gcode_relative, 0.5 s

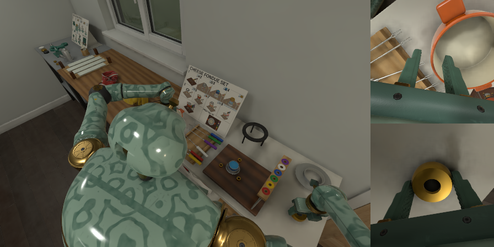R 368 -485 17, 1 1 -100, 34 -94 -1, 58. L 512 236 114, -1 0 -100, 87 50 -1, 34. Base. Camera -14 -175 824, 57 34 -75, 47 -88 -4

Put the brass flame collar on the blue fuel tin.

T1 G91 G1 X5.0 Y25.6 Z98.5 A0.0 B0.0 C0.0 S47.7
